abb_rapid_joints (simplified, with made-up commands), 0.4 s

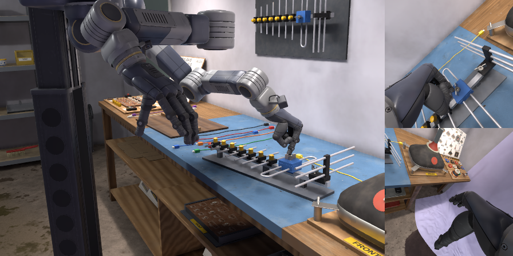R joints 5 88 86 124 -55 -105 -103, 291 -461 264, 0 0 -100, 94 -34 0, 96, tips 15 -12 123, 21 106 124, 4 106 125, -13 107 122, -28 104 102. L joints -22 54 -42 48 -3 -86 80, 586 -73 101, 0 0 -100, -89 -45 0, 0, tips 21 -44 80, 18 -47 124, 6 -44 75, -10 -40 66, -23 -39 59. Torso joints 581. Base. Camera 412 -1166 452, -9 96 -24, 100 9 -4
T_ROB_R: MoveAbsJ [4.9,88.5,86.4,124.1,-54.9,-104.6,-103.1], v10, fine, tool0;
T_ROB_R: g_MoveTo 96.0;
T_ROB_R: Set_thumb [15.0,-12.0,123.1];
T_ROB_R: Set_index [21.1,105.7,124.2];
T_ROB_R: Set_middle [4.0,106.3,125.3];
T_ROB_R: Set_ring [-12.5,106.7,121.6];
T_ROB_R: Set_little [-28.1,104.4,102.2];
T_ROB_L: MoveAbsJ [-22.3,54.3,-42.3,48.4,-3.2,-86.5,79.6], v10, fine, tool0;
T_ROB_L: g_MoveTo 0.0;
T_ROB_L: Set_thumb [21.1,-43.7,80.4];
T_ROB_L: Set_index [17.7,-46.7,124.2];
T_ROB_L: Set_middle [5.9,-43.9,74.6];
T_ROB_L: Set_ring [-10.0,-40.5,66.0];
T_ROB_L: Set_little [-22.5,-38.9,59.5];
Set_torso [581.2];
Set_base [0.0,0.0,0.0];

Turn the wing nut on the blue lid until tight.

T_ROB_R: MoveAbsJ [4.9,88.5,86.5,124.0,-54.9,-104.5,-103.1], v10, fine, tool0;
T_ROB_L: MoveAbsJ [-24.8,57.4,-41.5,41.7,-2.5,-83.4,79.7], v80, fine, tool0;
T_ROB_L: Set_thumb [21.1,-43.9,80.3];
T_ROB_L: Set_index [16.7,-48.2,125.0];
T_ROB_L: Set_middle [5.8,-43.7,74.2];
T_ROB_L: Set_ring [-9.9,-40.1,66.7];
T_ROB_L: Set_little [-22.5,-38.9,59.4];
Set_base [-0.1,0.0,0.0];
